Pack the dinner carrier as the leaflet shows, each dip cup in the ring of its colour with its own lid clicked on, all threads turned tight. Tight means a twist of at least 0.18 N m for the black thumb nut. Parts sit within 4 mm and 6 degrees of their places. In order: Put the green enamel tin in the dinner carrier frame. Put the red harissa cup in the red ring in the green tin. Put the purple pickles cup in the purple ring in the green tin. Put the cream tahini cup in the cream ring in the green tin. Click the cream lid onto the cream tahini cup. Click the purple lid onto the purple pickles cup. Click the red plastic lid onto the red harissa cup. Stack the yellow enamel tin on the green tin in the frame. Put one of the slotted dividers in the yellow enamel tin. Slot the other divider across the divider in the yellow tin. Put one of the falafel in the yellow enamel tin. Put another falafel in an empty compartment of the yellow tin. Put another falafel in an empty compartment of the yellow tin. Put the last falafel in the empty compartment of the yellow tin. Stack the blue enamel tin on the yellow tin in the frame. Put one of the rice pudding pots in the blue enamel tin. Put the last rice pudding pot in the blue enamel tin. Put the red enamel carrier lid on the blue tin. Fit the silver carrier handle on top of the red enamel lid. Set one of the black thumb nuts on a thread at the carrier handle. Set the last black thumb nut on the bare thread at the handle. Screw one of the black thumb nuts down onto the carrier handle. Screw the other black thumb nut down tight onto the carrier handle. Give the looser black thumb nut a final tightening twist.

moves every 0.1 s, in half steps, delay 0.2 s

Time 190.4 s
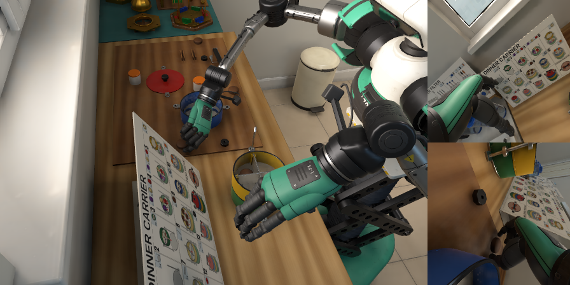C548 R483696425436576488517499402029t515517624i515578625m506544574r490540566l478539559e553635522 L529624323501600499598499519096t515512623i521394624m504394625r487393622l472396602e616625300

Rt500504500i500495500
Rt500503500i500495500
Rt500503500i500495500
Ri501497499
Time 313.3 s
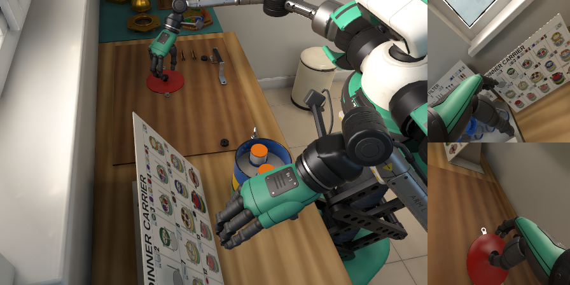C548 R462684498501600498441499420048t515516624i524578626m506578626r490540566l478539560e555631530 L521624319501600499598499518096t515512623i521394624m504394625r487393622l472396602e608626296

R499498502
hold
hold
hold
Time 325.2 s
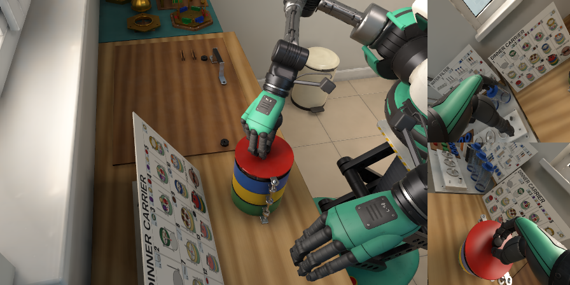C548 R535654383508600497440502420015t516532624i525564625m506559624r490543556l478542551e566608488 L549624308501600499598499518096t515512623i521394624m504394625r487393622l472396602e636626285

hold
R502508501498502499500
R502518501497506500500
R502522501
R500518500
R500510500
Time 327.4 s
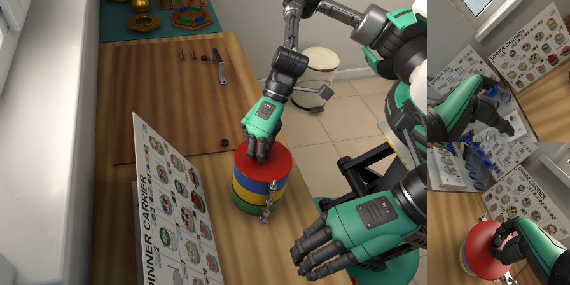C548 R535659383507600496438501422019t515530624i525566625m506561624r490543556l478542551e566609489 L549624308501600499598499518096t515512623i521394624m504394625r487393622l472396602e636626285

R497428520499502502500m501509501r501497505l501498506e515470513
R495424544498506503500i499499500m500502501r500498505l500499504
R489446576496510505500m500499500r500500504
R484476600496514505500r500501503l500500502
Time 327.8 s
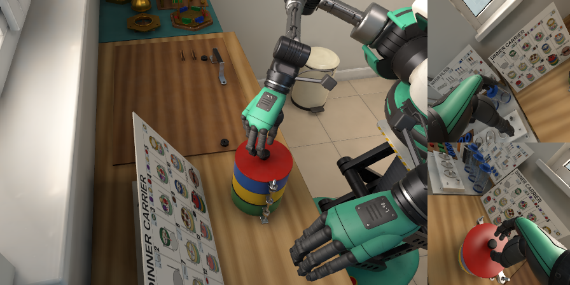C548 R535651385507600496437501422033t515524624i524573625m506572625r490541560l478540554e567606489 L549624308501600500598499518096t515512623i521394624m504394625r487393622l472396602e636625285

R480498612496514505500i500499500m500499500r500500502
R481500613498514506500r500500502e552522585
R483500611497514508500l501500501e558522580
R483500611497516508500r500500501e563524576
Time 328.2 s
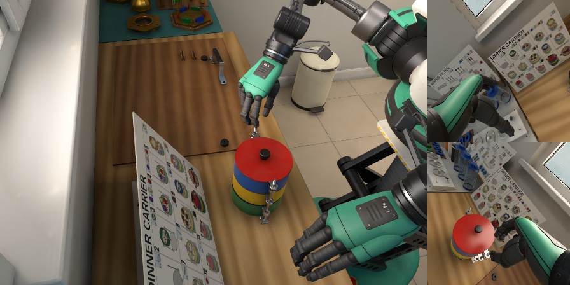C548 R531644402503600492431496428032t515524624i524571625m506571625r490541564l478540558e574608504 L549624308501600500598499518096t515512623i521394624m504394625r487393622l472396602e636626285

R483504611496516505500
R481504610496514505500l500499501
R481510610498514506500
R481512610497514508500
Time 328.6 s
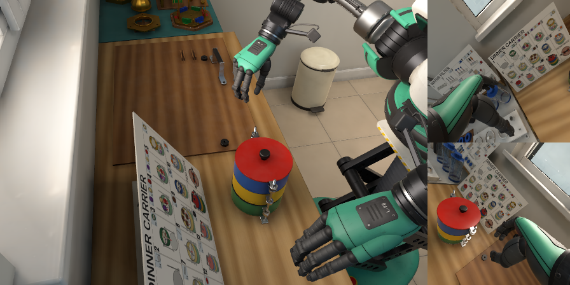C548 R527644425497599490424491436032t515524624i524571625m506571625r490541566l479540559e587613520 L549624308501600500598499518096t515512623i521394624m504394625r487393622l472396602e636626285

R482516609497514508500
R482520609498514506500
R482524609498514506500
R482528609498514506500
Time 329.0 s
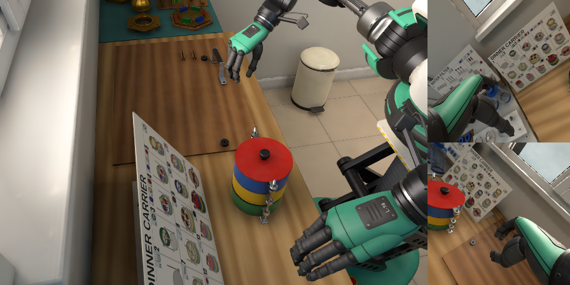C548 R523646447491599487419485444032t515524624i524571625m506571625r490541566l478539560e600621531 L549624308501600500598499518096t515512623i521394624m504394625r487393622l472396602e636626285

R483530607498516509500
R483534604498514509500
R484538603500514507500
R482540601498514506500e546524509
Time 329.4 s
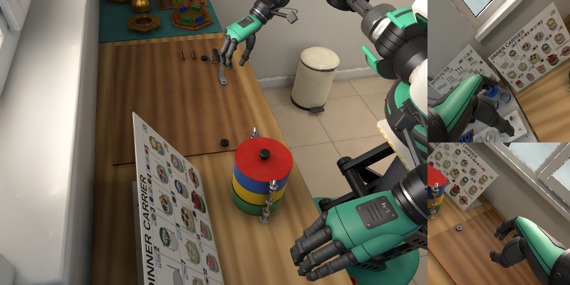C548 R519651468485598487414480452032t515524624i524571625m506571625r490541566l478539560e614627536 L549624308501600500598499518096t515512623i521394624m504394625r487393622l472396602e636626285

R482542601498514506500e541524505 Le499498502
R482546601498514506500e539522504
R482538601498514509500e533512502
R487548602500514507500e526510502
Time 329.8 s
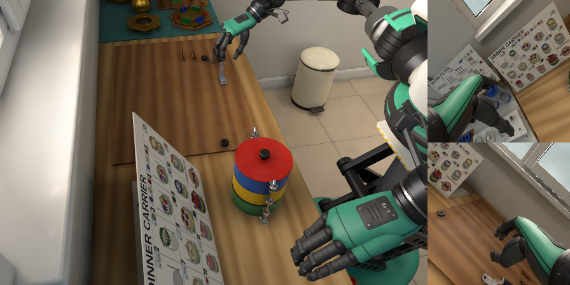C548 R516658486479597487412476460032t515524624i524571625m506571625r490541566l478539560e623632538 L550624308501600500598499518096t515512623i521394624m504394625r487393622l472396602e636626285

R482544601500514507500e520510500
R483544597500512507500
R485534581498510506500
R490526560499508504500
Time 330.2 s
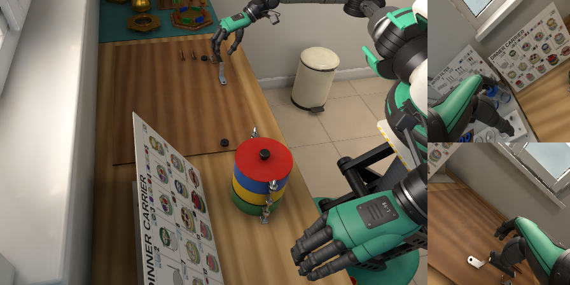C548 R511668509473596489409471470032t515524624i524571625m506571625r490541566l478539560e629634538 L550624308501600499598499518096t515512623i521394624m504394625r487393622l472396602e636626285

R495514534500506503500
hold
hold
hold
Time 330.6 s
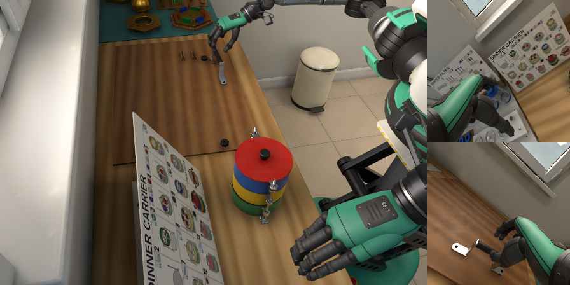C548 R509674522469595489409467476032t515524624i524571625m506571625r490541566l478539560e630635538 L549624308501600499598499518096t515512623i521394624m504394625r487393622l472396602e636626285

hold
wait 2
R499518504499500502500t500499500i500501500m500501500
R497538508
R498546509499498502500
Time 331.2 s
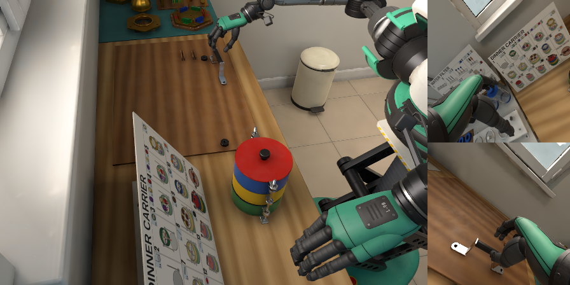C548 R509674523469595490409467476032t515524624i524571625m506571625r490541566l478539560e630635538 L549624308501600499598499518096t515512623i521394624m504394625r487393622l472396602e636626285

R498536503
R500520500
hold
hold
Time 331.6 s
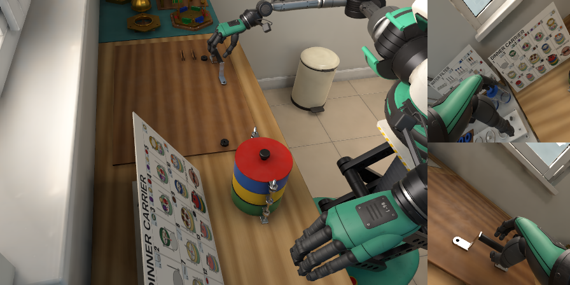C548 R508681524468594489409466475034t515523624i524572625m506571625r490541566l478539560e629635538 L549624308501600499598499518096t515512623i521394624m504394625r487393622l472396602e636626285

hold
Rt500503500i500497500m500497500
Rt500505500i500495500m500495500
Ri500495500m500495500
Rt500504500i500495500m500495500
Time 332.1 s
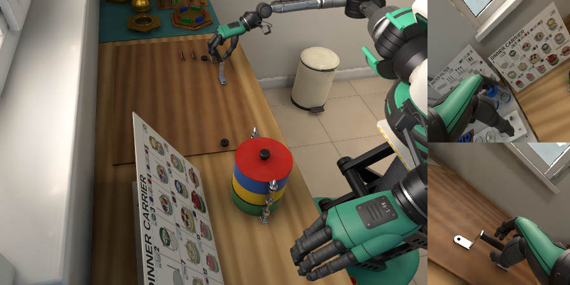C548 R508683524468594489409466475033t515523624i524571625m506571625r490541566l478539560e629635538 L549624308501600499598499518096t515512623i521394624m504394625r487393622l472396602e636626285

Rt500504500i500495500m500495500
Rt500504500i500495500m500495500
Rt500504500i500494500m500495500
Rt500504500i500494500m500494500
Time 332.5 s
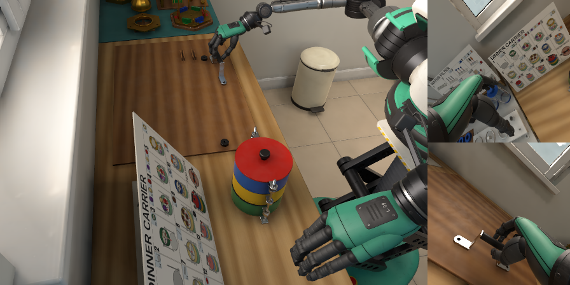C548 R508682524468594489409466475020t515529624i524564626m506564626r490541566l478539560e629635538 L549624308501600499598499518096t515512623i521394624m504394625r487393622l472396602e636626285

Rt500501500i500499500m500499500
Rt500506498i499498498m500498498r500500499l501501499
Rt501510497i499497498m500497497r500500497l501500497
hold
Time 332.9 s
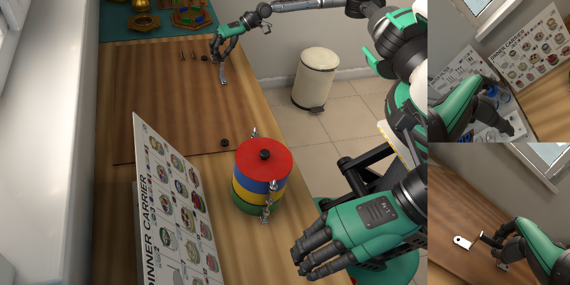C548 R508682524468594489409466475015t515530625i524560626m506560626r490541566l478539560e629635538 L549624308501600499598499518096t515512623i521394624m504394625r487393622l472396602e636626285

Ri499495499m500495499r500500497l501500497
Rr500500497l501501497
hold
Rr500500497l500500498
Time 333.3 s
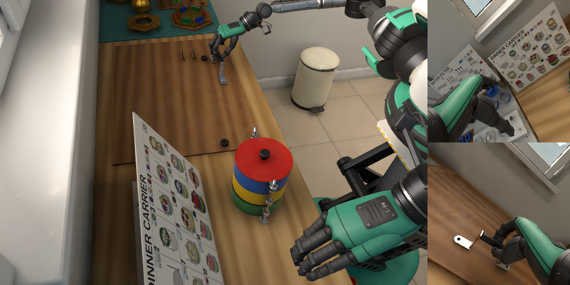C548 R508683524468594489409466475014t515532624i524561625m507561625r490540562l479539556e629635538 L549624308501600499598499518096t515512623i521394624m504394625r487393622l472396602e636626285

R500486500r500500497l500500498
R500462500
R502432491
R505412476500502500500m499496498r500501498l500501499e506504499
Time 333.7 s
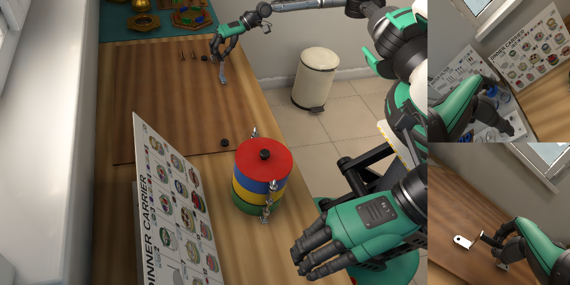C548 R508681524468594489409466475014t515532624i523560625m507561626r490540559l479540553e629635538 L549624308501600499598499518096t515512623i521394624m504394625r487393622l472396602e636626285

R511410451
R516426425
R518444404500502500500r499501499l500501499
R519450397
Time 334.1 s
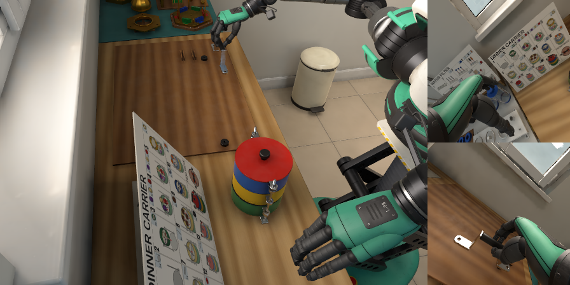C548 R510665517468594489409466476014t515532624i523560625m506560625r490541557l479541552e630635538 L549624308501600499598499518096t515512623i521394624m504394625r487393622l472396602e636626285

R519450397500502500500
R519452397500502500500r500501499
R519452397
R519450397500502500500
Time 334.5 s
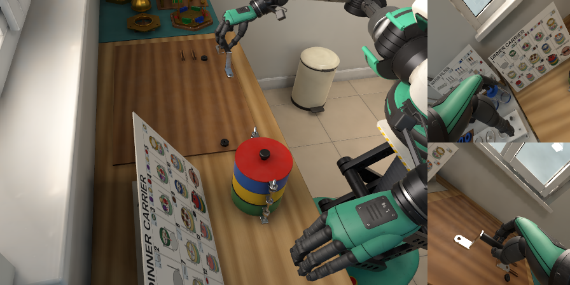C548 R514655497468594490409466477014t515532624i523560625m506560625r490542556l478541551e630633538 L549624308501600499598499518096t515512623i521394624m504394625r487393622l472396602e636626285

R519452397
R520456395
R521460394497502500500
R520462393
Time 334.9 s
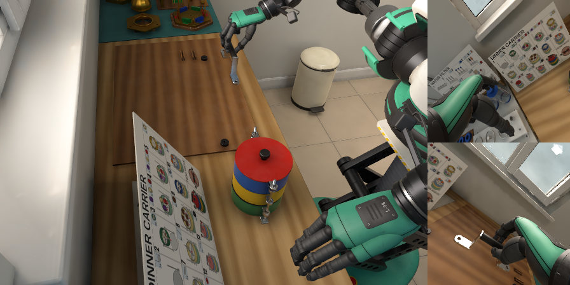C548 R517646476468594490408466478014t515532624i523560625m506560625r490543556l478541551e623630538 L549624308501600499598499518096t515512623i521394624m504394625r487393622l472396602e636626285

R520466393500502500500
R521470391500502500500e419458468 Le501500498
R522474389
R520476388500502500500
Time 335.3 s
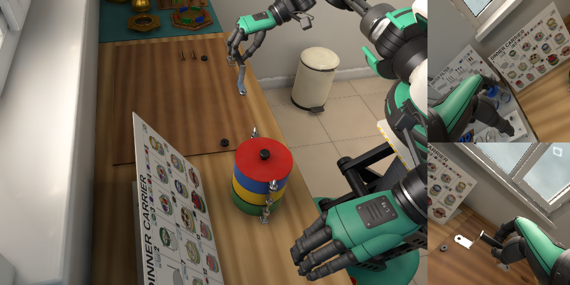C548 R522639455468594490408466480014t515532624i523560625m506560625r490543556l478541551e609625535 L549624308501600499598499518096t515512623i521394624m504394625r487393622l472396602e636626285

R520482388500502500500
R520486388e419446428
R520488388499502502500
R520490388
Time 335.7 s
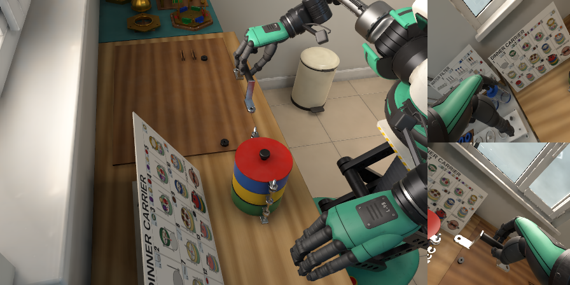C548 R526635433467594491408466481014t515532624i523560625m506560625r490543556l478541551e592615525 L549624308501600499598499518096t515512623i521394624m504394625r487393622l472396602e636625285

R523494388500502500500
R521494387e442458397
R521494387500502500500e451460392
R520494388e460466389
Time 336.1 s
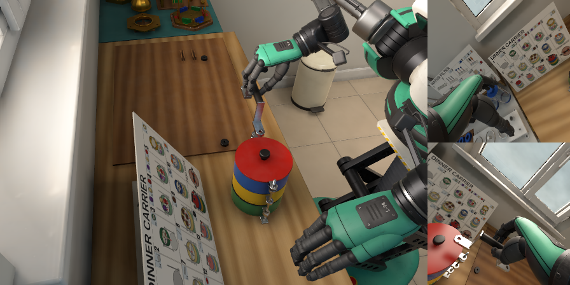C548 R530634410467594492407466482014t515532624i523560625m506560625r490543556l478541551e577606508 L549624308501600499598499518096t515512623i521394624m504394625r487393622l472396602e636625285

R519494400t500509498i500496499r500501500e470476399
R518494419499502502500e480484416
R512496449e492486447
R507498478e496496475
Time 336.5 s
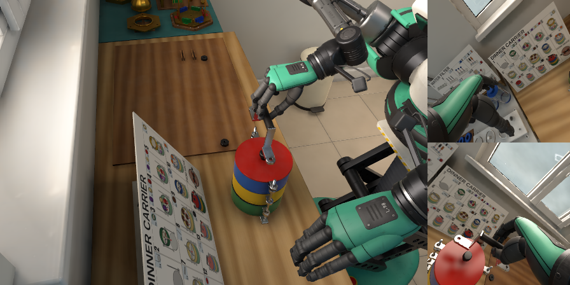C548 R534633389467594492407467483014t515531624i524560625m506560625r490543556l478541551e569599486 L549624308501600499598499518096t515512623i521394624m504394625r487393622l472396602e636625285

R501498496e501496496
Re500500503
hold
hold
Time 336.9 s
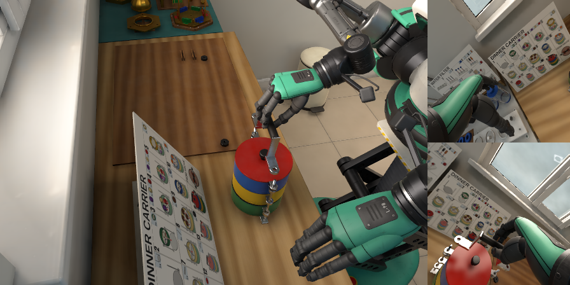C548 R535633384467594492407466484014t515531624i524560625m506560625r490543556l478541551e568598478 L549624308501600499598499518096t515512623i521394624m504394625r487393622l472396602e636626285

hold
hold
R502504497501500496500
R503512492500500493500
R504516491500500490500
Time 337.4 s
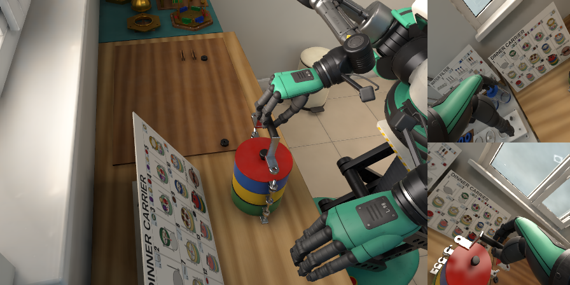C548 R535633384467594492407466484014t515531624i524560625m506560625r490543556l478541551e568597479 L549624308501600500598499518096t515512623i521394624m504394625r487393622l472396602e636626285

R503516492
R502510497
hold
R500500500
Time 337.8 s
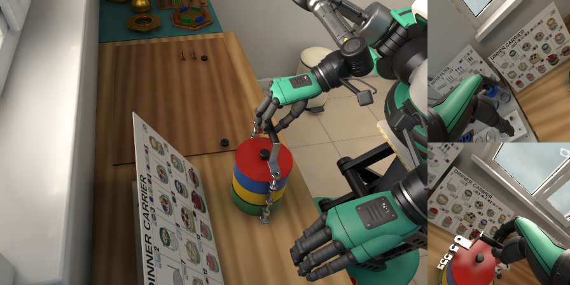C548 R536636383472596492406471484014t515531624i524560625m506560625r490543556l478541551e567599477 L549624308501600500598499518096t515512623i521394624m504394625r487393622l472396602e636626285

R500500500501500498500
hold
hold
hold
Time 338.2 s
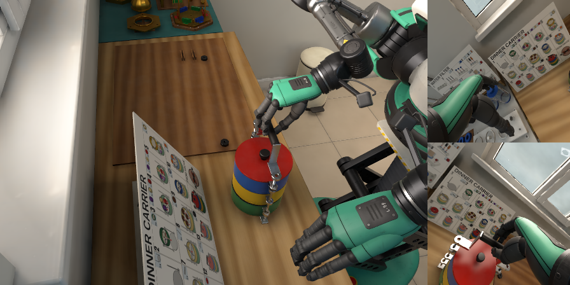C548 R536637382472596493406471484014t515531624i524560625m506560625r490543556l478541551e567599477 L549624308501600499598499518096t515512623i521394624m504394625r487393622l472396602e636626285

R502500501
R500504503498500499500
R499510504
R498512503
R500510500
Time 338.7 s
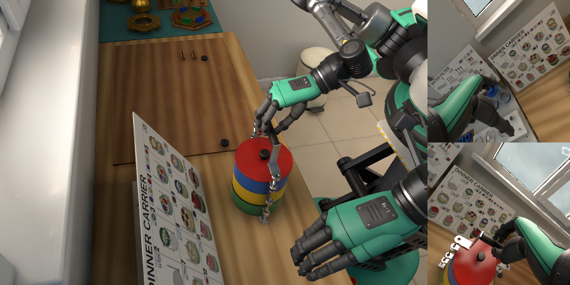C548 R536637383473596492405472484014t515531624i524560625m506560625r490543556l478541551e567599477 L549624308501600500598499518096t515512623i521394624m504394625r487393622l472396602e636626285

R500510500
R503510500501498498500
R502512501
R499496502500500500500
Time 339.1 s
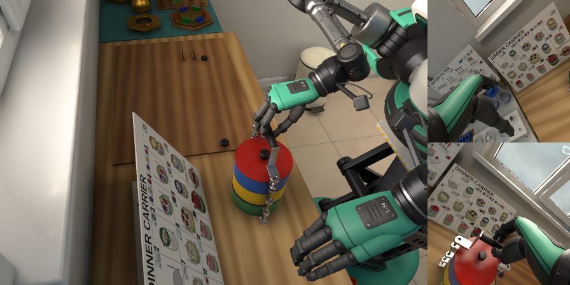C548 R536640383473596492405472484014t515532624i524560626m506560625r490543556l478541551e566600477 L549624308501600499598499518096t515512623i521394624m504394625r487393622l472396602e636626285

hold
hold
hold
hold
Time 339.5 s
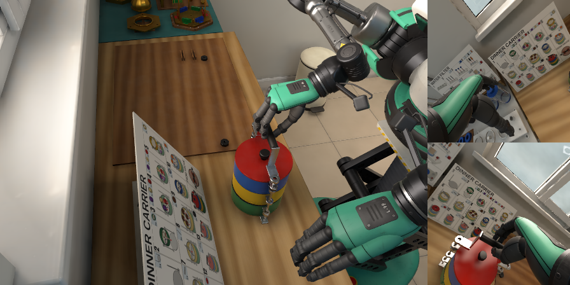C548 R536640383473596492405472484014t515532624i524560626m506561625r490543556l478541551e566601477 L549624308501600500598499518096t515512623i521394624m504394625r487393622l472396602e636626285

R503498500
R502496501
R502488501
R502484501
hold
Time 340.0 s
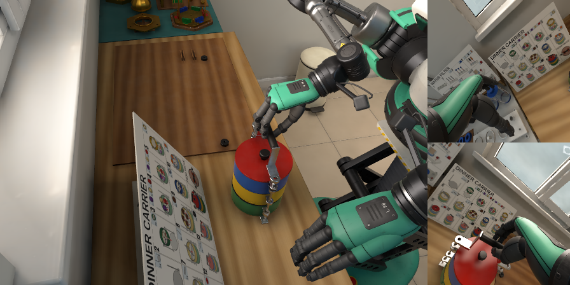C548 R536639383473596492405472484014t515532624i524560626m506561625r490543556l478541551e566601478 L549624308501600500598499518096t515512623i521394624m504394625r487393622l472396602e636626285

R500494500
hold
hold
hold
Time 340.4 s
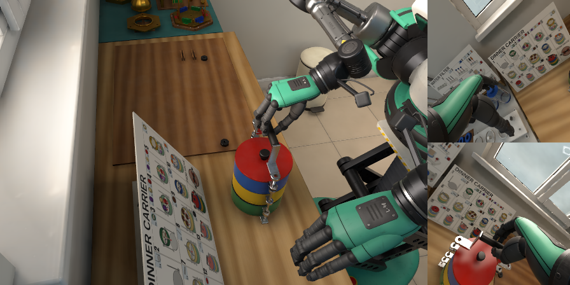C548 R536638383473596492405472484014t515532624i524560626m506561625r490543556l478541551e566600478 L549624308501600499598499518096t515512623i521394624m504394625r487393622l472396602e636626285

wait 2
R503500500500500497500
R503502500496500495500
R500506500495502494500
R500510500
R500510500
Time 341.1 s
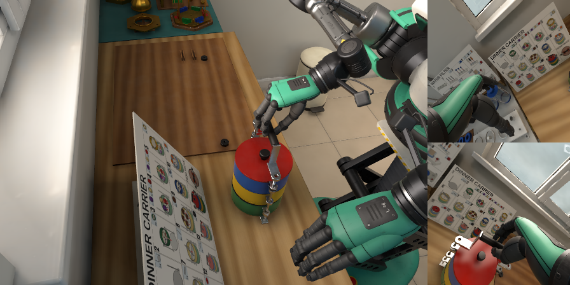C548 R536638383475596491405474484014t515532624i524560626m506561625r490543556l478541551e566601478 L549624308501600500598499518096t515512623i521394624m504394625r487393622l472396602e636626285

R502510501
R502510501
R502510501
R500498500
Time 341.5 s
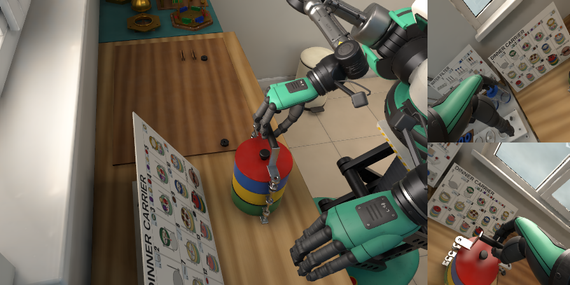C548 R536640383476597490404475485014t515532624i524560626m506561625r490543556l478541551e566602478 L549624308501600499598499518096t515512623i521394624m504394625r487393622l472396602e636626285

R499494502
hold
hold
hold
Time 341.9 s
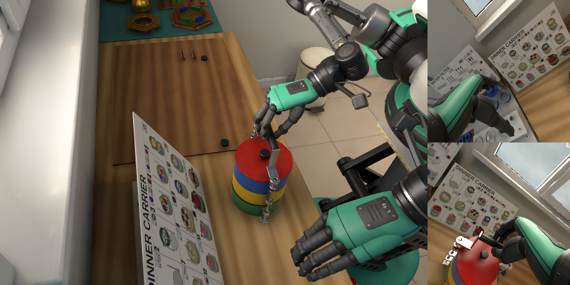C548 R537640382476597490404475485014t515532624i524560626m506561625r490543556l478541551e566602478 L549624308501600500598499518096t515512623i521394624m504394625r487393622l472396602e636626285

hold
R502494501
R502488501
R500484500
R500484500
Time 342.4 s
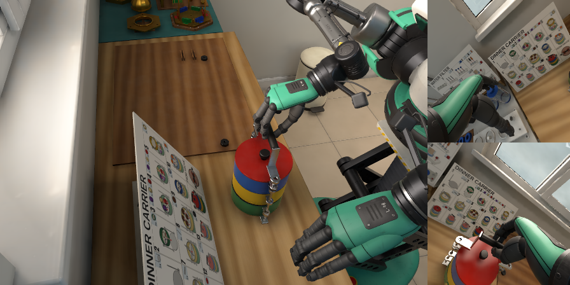C548 R536639383476597490404475485014t515532624i524560626m506561625r490543556l478541551e566602478 L549624308501600499598499518096t515512623i521394624m504394625r487393622l472396602e636626285

hold
hold
hold
hold
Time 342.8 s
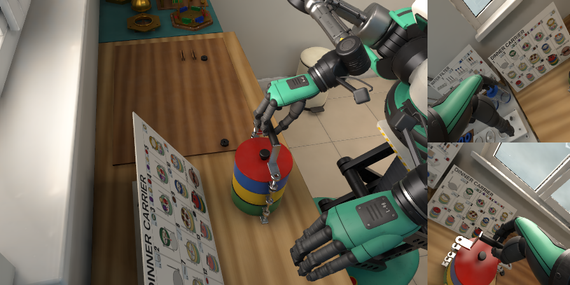C548 R536637383476597490404475485014t515532624i524560626m506561625r490543556l478541551e566601478 L549624308501600499598499518096t515512623i521394624m504394625r487393622l472396602e636626285

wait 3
R500500500498500499500
R500504500497498498500
R497508500495498496500
R499510502
R500510500
R503510500t501509497i499495498m500497499
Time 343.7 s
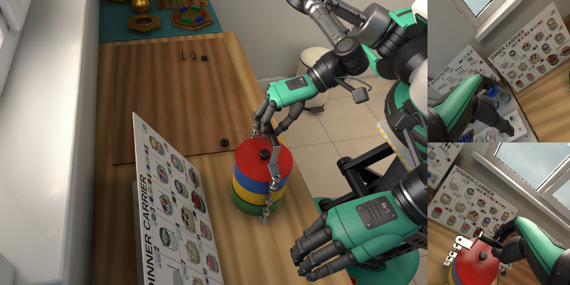C548 R536638382477597488404476485014t515532624i524560626m506561625r490543556l478541551e566602479 L549624308501600500598499518096t515512623i521394624m504394625r487393622l472396602e636626285

R500510500
R500512500
R499510502
R502496501
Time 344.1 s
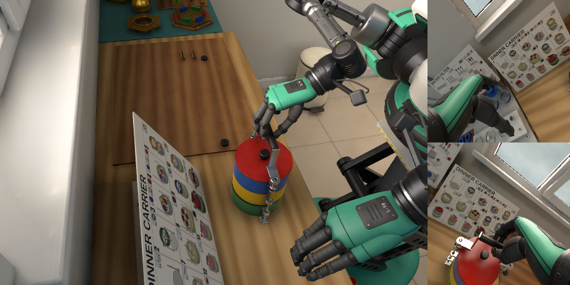C548 R536640382478597487404476485014t515532624i524560625m506561625r490543556l478541551e565603479 L549624308501600499598499518096t515512623i521394624m504394625r487393622l472396602e636626285

hold
R499494502
hold
hold
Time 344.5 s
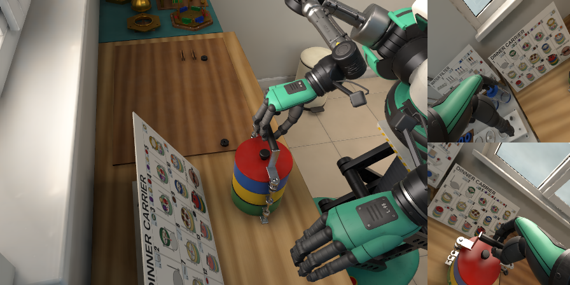C548 R536641382478597488404476485014t515532624i524560625m506561626r490543556l478541551e565604479 L549624308501600500598499518096t515512623i521394624m504394625r487393622l472396602e636626285

hold
R500492500
R502486501
R502480501
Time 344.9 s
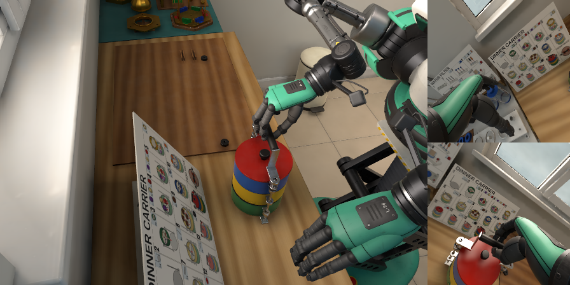C548 R536641382478597487404476485014t515532624i524560625m506561626r490543556l478541551e565604479 L549624308501600499598499518096t515512623i521394624m504394625r487393622l472396602e636626285

R502482501
R500488500
hold
hold
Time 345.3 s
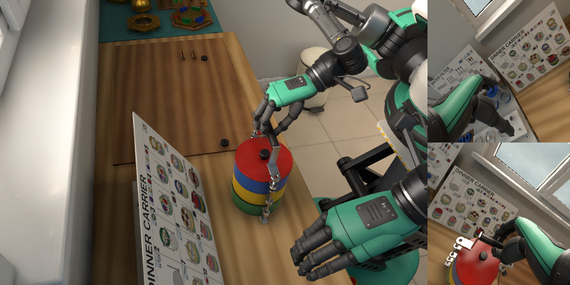C548 R536638383478597487404476485014t515532624i524560625m506561626r490543556l478541551e566603479 L549624308501600499598499518096t515512623i521394624m504394625r487393622l472396602e636626285

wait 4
R500500500498500499500
R499506502495498496500
R498510503492498494500
R499512504
